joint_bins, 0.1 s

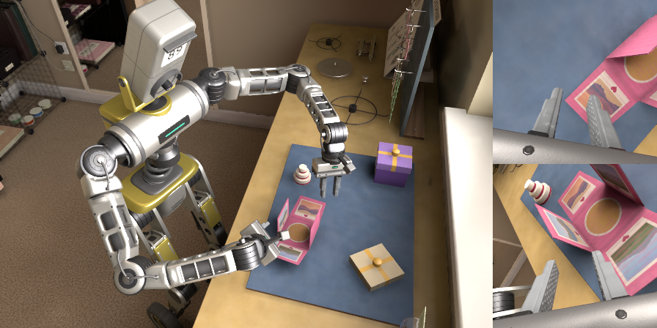R joints 46 24 -51 87 -84 75 -23, 426 26 91, -22 78 -59, 85 -14 -51, 42. L joints 71 60 -76 98 -94 74 -3, 480 264 85, 15 -23 -96, -64 -76 8, 30. Torso joints 440. Base. Camera 854 -546 1073, -47 54 -70, 78 63 -5

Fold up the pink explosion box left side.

126 128 129 129 127 126 113 98 125 135 129 134 131 125 113 71 128 128 128 128
